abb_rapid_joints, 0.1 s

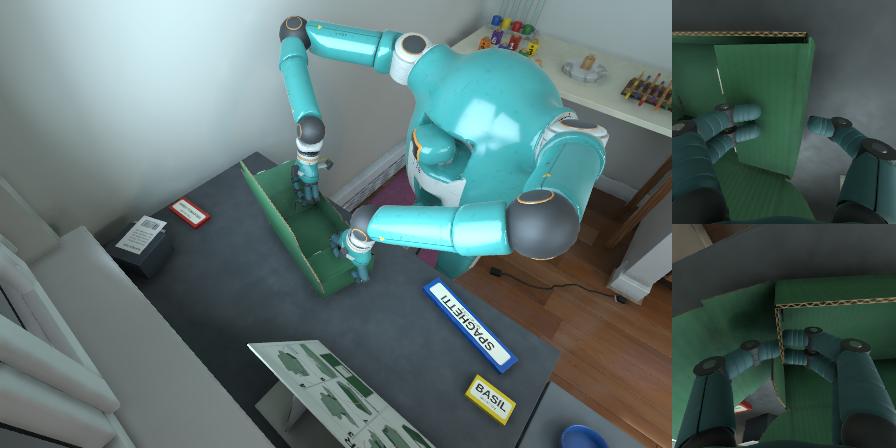R joints 89 74 -94 126 69 -62 -11, 412 -225 52, 20 3 -98, 2 100 4, 0, tips 0 -10 128, 12 5 129, -12 5 130. L joints 112 48 -110 104 107 -42 -24, 441 45 74, 0 -27 -96, 4 96 -27, 46, tips 0 32 129, 12 -30 130, -12 -32 131. Torso joints 467. Base. Camera 752 444 838, -36 -53 -77, -83 56 1
T_ROB_R: MoveAbsJ [89.2,74.2,-93.5,125.9,69.1,-61.7,-11.4], vmax, fine, tool0;
T_ROB_R: g_MoveTo 0.0;
T_ROB_R: Set_thumb [0.0,-9.9,128.3];
T_ROB_R: Set_index [11.5,5.1,129.0];
T_ROB_R: Set_middle [-11.5,5.4,130.2];
T_ROB_L: MoveAbsJ [111.6,48.0,-110.4,104.4,106.8,-42.0,-24.0], vmax, fine, tool0;
T_ROB_L: g_MoveTo 46.3;
T_ROB_L: Set_thumb [0.0,32.4,129.5];
T_ROB_L: Set_index [11.5,-30.4,130.3];
T_ROB_L: Set_middle [-11.5,-31.7,130.7];
Set_torso [466.8];
Set_base [0.0,0.0,0.0];

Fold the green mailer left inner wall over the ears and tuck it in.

T_ROB_R: MoveAbsJ [89.3,74.3,-93.5,125.9,69.2,-61.8,-11.3], vmax, fine, tool0;
T_ROB_R: Set_thumb [0.0,0.4,121.2];
T_ROB_R: Set_index [11.5,-3.1,124.7];
T_ROB_R: Set_middle [-11.5,-4.6,123.3];
T_ROB_L: MoveAbsJ [111.6,48.0,-110.8,104.5,106.5,-42.2,-23.9], vmax, fine, tool0;
T_ROB_L: g_MoveTo 45.2;
T_ROB_L: Set_thumb [0.0,32.3,129.5];
T_ROB_L: Set_index [11.5,-27.6,130.8];
T_ROB_L: Set_middle [-11.5,-32.5,131.5];
